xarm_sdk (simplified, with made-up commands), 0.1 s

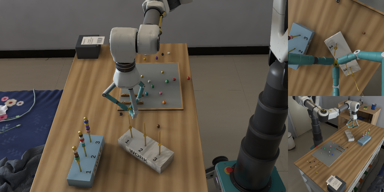R 556 64 966, 0 1 -100, -97 26 0, 10, tips 0 -11 167, 10 5 167, -10 6 167. Base. Camera 552 836 1729, -5 -75 -66, -100 9 -4
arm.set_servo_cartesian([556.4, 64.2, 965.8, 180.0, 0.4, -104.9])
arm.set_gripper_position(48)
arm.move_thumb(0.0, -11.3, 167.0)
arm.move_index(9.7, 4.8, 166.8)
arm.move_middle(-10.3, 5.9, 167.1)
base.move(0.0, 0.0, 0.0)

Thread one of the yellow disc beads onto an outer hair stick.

arm.set_servo_cartesian([558.4, 62.1, 958.7, 180.0, 0.4, -104.9])
arm.set_gripper_position(0)
arm.move_thumb(0.0, -9.8, 166.4)
arm.move_index(7.5, 3.5, 165.4)
arm.move_middle(-8.3, 4.9, 166.0)
base.move(0.0, 0.1, 0.0)
